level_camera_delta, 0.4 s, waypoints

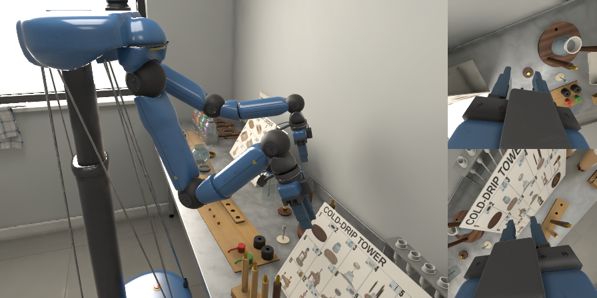R 227 527 752, 42 89 -20, -42 0 -91, 34. L 332 574 1262, 25 97 -7, -21 -1 -98, 48. Base. Camera 824, 0 40 92, 100 -1 0

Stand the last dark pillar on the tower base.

R412555393506534510500 L500500500 B500500500
